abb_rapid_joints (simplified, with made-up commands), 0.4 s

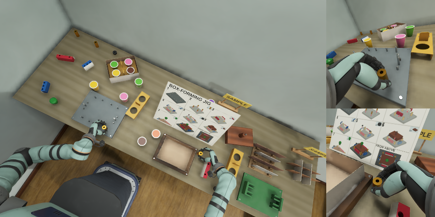R joints 30 55 -14 59 124 -67 -1, 548 -414 31, -6 61 -79, 100 10 0, 17, tips 13 22 104, 18 52 105, 3 52 105. L joints 22 31 -43 127 25 -114 145, 441 138 47, 39 -32 -87, -70 -71 -5, 30, tips 13 -18 105, 18 -60 105, 4 -61 106. Torso joints 234. Base. Camera 381 -138 964, 32 3 -95, 42 -90 11
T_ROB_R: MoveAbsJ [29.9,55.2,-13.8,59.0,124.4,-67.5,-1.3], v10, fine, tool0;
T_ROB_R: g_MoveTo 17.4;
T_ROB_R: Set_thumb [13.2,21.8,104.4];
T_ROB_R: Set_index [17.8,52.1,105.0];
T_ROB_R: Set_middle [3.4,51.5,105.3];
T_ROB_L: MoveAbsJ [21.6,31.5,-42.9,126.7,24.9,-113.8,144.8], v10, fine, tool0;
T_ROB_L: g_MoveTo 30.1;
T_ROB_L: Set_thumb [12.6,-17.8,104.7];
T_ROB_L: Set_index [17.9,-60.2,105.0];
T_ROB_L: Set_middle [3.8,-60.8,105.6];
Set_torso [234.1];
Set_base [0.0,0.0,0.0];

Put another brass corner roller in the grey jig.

T_ROB_R: MoveAbsJ [30.1,55.6,-13.9,59.7,124.3,-67.5,-0.5], v20, fine, tool0;
T_ROB_R: g_MoveTo 0.0;
T_ROB_R: Set_thumb [14.2,38.9,99.4];
T_ROB_R: Set_index [16.9,41.2,101.1];
T_ROB_R: Set_middle [3.3,46.0,102.8];
T_ROB_L: MoveAbsJ [21.6,31.2,-42.4,127.1,25.4,-114.6,144.6], v10, fine, tool0;
T_ROB_L: g_MoveTo 30.9;
T_ROB_L: Set_thumb [12.7,-17.4,104.7];
T_ROB_L: Set_index [17.9,-60.4,105.0];
T_ROB_L: Set_middle [3.8,-60.6,105.6];
Set_base [0.1,-0.1,0.0];
